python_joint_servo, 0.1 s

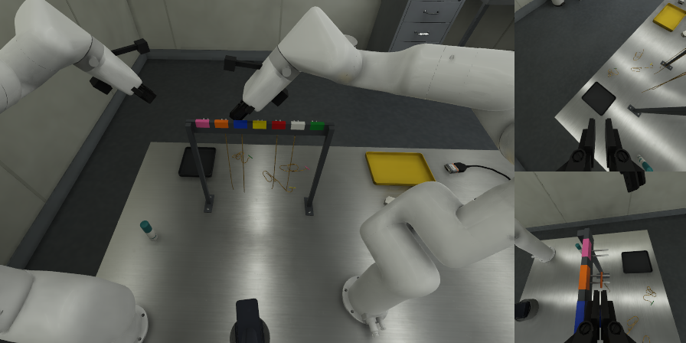R joints -79 33 118 118 5 53 -44, 449 -24 381, -1 66 -75, 98 -15 -15, 1. L joints 12 -8 -11 109 28 62 -66, 566 231 378, 28 -44 -85, -85 -53 0, 13. Camera -85 -9 802, 62 -7 -78, -11 -99 0
right.servo_j([-1.386, 0.569, 2.067, 2.055, 0.093, 0.927, -0.768])
right.gripper.move(0.001)
left.servo_j([0.217, -0.137, -0.186, 1.910, 0.485, 1.089, -1.152])
left.gripper.move(0.013)

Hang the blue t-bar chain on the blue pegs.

right.servo_j([-1.387, 0.571, 2.067, 2.060, 0.093, 0.922, -0.770])
right.gripper.move(0.016)
